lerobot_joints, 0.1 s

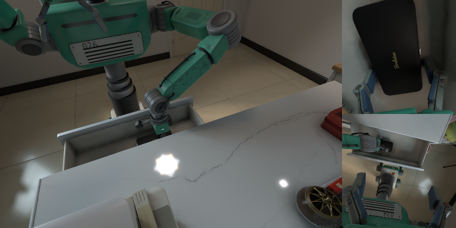R joints 151 14 61 93 -32 -85 60, 395 -68 1074, 0 0 -100, 0 -100 0, 116. L joints 96 20 58 104 -91 -60 -7, 438 102 619, 0 0 -100, -100 0 0, 96. Torso joints 133. Base. Camera 908 -3 1220, -69 23 -68, 36 93 -5
{"right_j1.pos": 151.4, "right_j2.pos": 14.2, "right_j3.pos": 61.2, "right_j4.pos": 92.5, "right_j5.pos": -31.8, "right_j6.pos": -85.4, "right_j7.pos": 59.7, "right_grip.pos": 100, "left_j1.pos": 96.5, "left_j2.pos": 19.6, "left_j3.pos": 58.1, "left_j4.pos": 104.4, "left_j5.pos": -91.3, "left_j6.pos": -59.9, "left_j7.pos": -6.7, "left_grip.pos": 83, "t1.pos": 132.9, "forward.pos": 0.0, "left.pos": 0.0, "turn_left.pos": 0.0}

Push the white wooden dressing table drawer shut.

{"right_j1.pos": 151.4, "right_j2.pos": 14.2, "right_j3.pos": 61.3, "right_j4.pos": 92.6, "right_j5.pos": -31.8, "right_j6.pos": -85.4, "right_j7.pos": 59.7, "right_grip.pos": 100, "left_j1.pos": 97.9, "left_j2.pos": 19.9, "left_j3.pos": 58.5, "left_j4.pos": 105.1, "left_j5.pos": -90.0, "left_j6.pos": -60.5, "left_j7.pos": -7.0, "left_grip.pos": 83, "t1.pos": 132.9, "forward.pos": 0.1, "left.pos": -0.1, "turn_left.pos": 0.0}
